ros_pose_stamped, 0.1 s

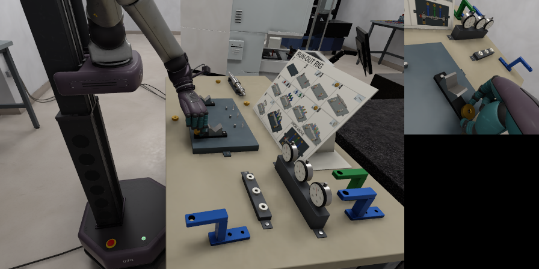R 320 -247 913, 2 1 -100, 38 -92 0, 15, tips 16 26 124, 15 67 125, 7 43 70, -10 41 63, -22 40 57. Base. Camera 197 -904 1331, 17 82 -55, 98 -18 4
pose: {position: {x: 0.3205, y: -0.2473, z: 0.9126}, orientation: {x: -0.981, y: -0.195, z: -0.010, w: 0.004}}
gripper: {position: 0.0146}
thumb: {thumb_x: 0.0160, thumb_y: 0.0256, thumb_z: 0.1243}
index: {index_x: 0.0149, index_y: 0.0671, index_z: 0.1252}
middle: {middle_x: 0.0067, middle_y: 0.0433, middle_z: 0.0703}
ring: {ring_x: -0.0097, ring_y: 0.0405, ring_z: 0.0628}
little: {little_x: -0.0216, little_y: 0.0400, little_z: 0.0573}
base: {forward: 0.0000, left: 0.0000, turn_left: 0.000}

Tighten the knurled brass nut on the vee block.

pose: {position: {x: 0.3205, y: -0.2471, z: 0.9126}, orientation: {x: -0.981, y: -0.194, z: -0.010, w: 0.004}}
gripper: {position: 0.0174}
thumb: {thumb_x: 0.0084, thumb_y: 0.0246, thumb_z: 0.1244}
index: {index_x: 0.0224, index_y: 0.0675, index_z: 0.1252}
middle: {middle_x: 0.0066, middle_y: 0.0433, middle_z: 0.0695}
ring: {ring_x: -0.0097, ring_y: 0.0405, ring_z: 0.0624}
little: {little_x: -0.0214, little_y: 0.0400, little_z: 0.0575}
base: {forward: -0.0001, left: 0.0000, turn_left: 0.000}
